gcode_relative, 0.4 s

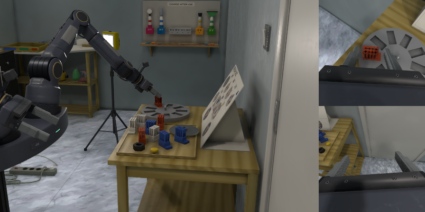R 374 -305 248, 82 27 -50, 31 -95 0, 110. L 418 645 90, 59 48 -65, 64 -77 0, 59. Base. Camera 879 -1098 591, -24 92 -30, 97 25 0

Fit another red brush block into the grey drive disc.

T1 G91 G1 X-0.2 Y-0.7 Z-0.1
T2 G91 G1 X8.6 Y-62.0 Z49.9 A-1.7 B1.1 C13.5 S43.1
